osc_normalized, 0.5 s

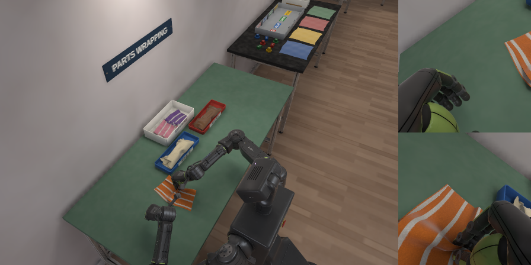R 509 -56 23, 2 10 -100, 100 0 2, 0, tips 15 36 125, 23 49 125, 4 51 125, -12 47 122, -28 49 110. L 471 156 78, -1 -13 -99, -100 0 1, 46, tips 15 -17 125, 21 -77 125, 4 -77 125, -13 -77 122, -28 -79 109. Base. Camera -74 611 1407, 37 -57 -73, -85 -53 -1

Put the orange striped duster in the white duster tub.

[-0.008, -0.009, 0.057, 0.372, 0.016, 0.001, 1.00, 0.000, 0.000, 0.000, 0.000, 0.000, 0.000, 0.000, 0.000, 0.000, 0.000, 0.000, 0.000, 0.000, 0.000, 0.000, 0.052, -0.191, -0.029, 0.015, -0.004, -0.001, 0.05, 0.000, 0.000, 0.000, 0.000, 0.000, 0.000, 0.000, 0.000, 0.000, 0.000, 0.000, 0.000, 0.000, 0.000, 0.000, 0.000, 0.000, 0.000]
